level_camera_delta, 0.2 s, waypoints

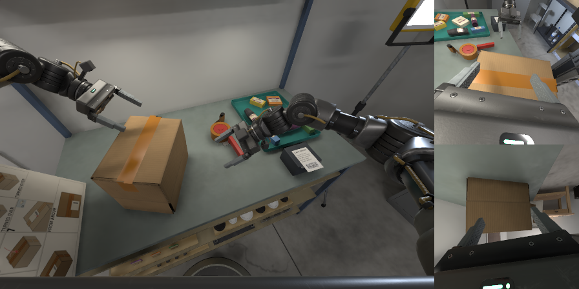R 21 470 369, -81 57 -16, 29 15 -94, 99. L -274 337 415, 83 56 -9, -13 3 -99, 109. Base. Head 0 49. Camera 1509, 0 76 65, 100 0 0

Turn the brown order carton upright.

R444522496493518511511 L394523466494493475500 B500500500 E499497
